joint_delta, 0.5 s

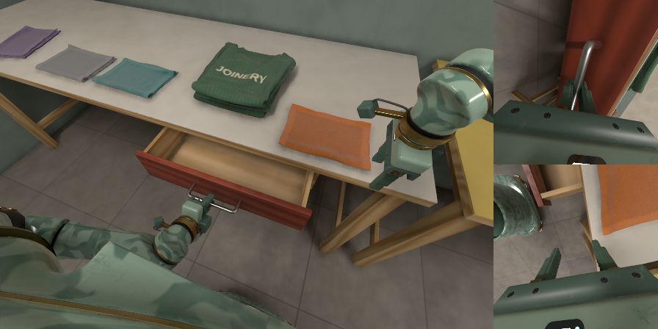R joints 112 35 -107 108 -116 91 -45, 492 -140 917, 8 0 -100, 100 0 8, 60. L joints 11 52 -68 119 -27 -75 31, 379 234 698, 87 1 -50, 50 1 87, 12. Torso joints 263. Base. Head 22 55. Camera 166 27 1286, 53 21 -82, 37 -93 0

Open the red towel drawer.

R501500500502500501501500 L419519476534429452542488 B500500500 E500500
